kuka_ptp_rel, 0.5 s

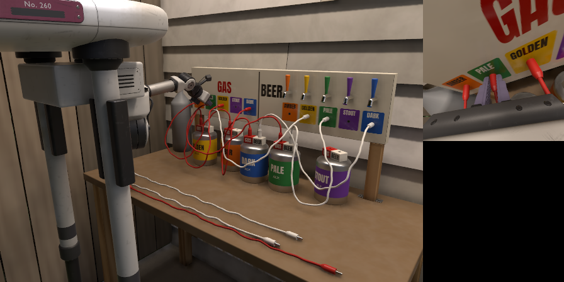R joints -68 93 84 73 112 43 -6, 950 365 292, 83 19 -53, 2 -95 -31, 14. Torso joints 642. Base. Camera -215 -724 539, 71 65 -27, 67 -74 -1

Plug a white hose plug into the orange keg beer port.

PTP_REL {A1 -0.48, A2 0.16, A3 -0.10, A4 0.78, A5 0.07, A6 0.25, A7 -0.36}
GRIP(28.2)
